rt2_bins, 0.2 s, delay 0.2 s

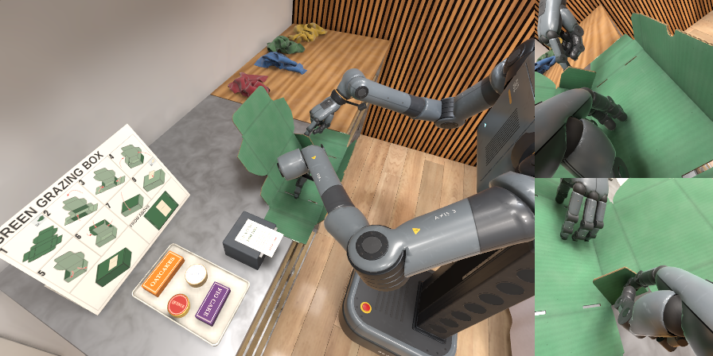R 567 -196 868, 8 -7 -99, 69 72 1, 0, tips 35 77 94, 29 109 121, 6 41 65, -13 37 59. L 540 44 818, 2 -2 -100, -12 99 -2, 88, tips 17 6 124, 28 -99 124, 6 -99 125, -17 -99 121. Base. Camera 356 658 1555, 30 -59 -75, -89 -45 -1

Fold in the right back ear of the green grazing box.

0 138 141 117 124 130 123 255 128 128 128 128 128 128 128 128 128 128 128 128 128 128 128 128 128 128 9 128 128 128 128 128 128 128 128 128 128 128 128 128 128 128
